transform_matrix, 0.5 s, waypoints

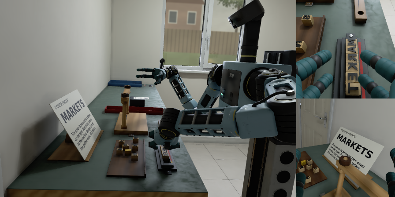R 453 -279 284, 67 74 -7, 74 -65 19, 112, tips 19 -66 131, 19 66 131, -19 66 131, -19 -66 131. L 397 126 74, 1 -79 -61, -100 -1 0, 36, tips 19 26 131, 19 -26 131, -19 -26 131, -19 26 131. Base. Camera 496 932 403, -4 -98 -19, -100 3 5
right matrix: -0.093 0.738 0.668 0.453 0.177 -0.648 0.740 -0.279 0.980 0.187 -0.071 0.284; gripper: 0.112; thumb: 0.019 -0.066 0.131; index: 0.019 0.066 0.131; middle: -0.019 0.066 0.131; ring: -0.019 -0.066 0.131
left matrix: 0.011 -1.000 0.007 0.397 -0.612 -0.012 -0.791 0.126 0.791 0.004 -0.612 0.074; gripper: 0.036; thumb: 0.019 0.026 0.131; index: 0.019 -0.026 0.131; middle: -0.019 -0.026 0.131; ring: -0.019 0.026 0.131
base: 0.000 0.000 0.000

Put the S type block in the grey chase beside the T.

right matrix: -0.093 0.738 0.668 0.453 0.177 -0.648 0.741 -0.279 0.980 0.187 -0.070 0.283
left matrix: 0.113 -0.983 0.147 0.502 -0.607 -0.185 -0.773 0.073 0.787 -0.002 -0.617 0.084; gripper: 0.033; thumb: 0.019 0.024 0.131; index: 0.019 -0.025 0.131; middle: -0.019 -0.025 0.131; ring: -0.019 0.025 0.131
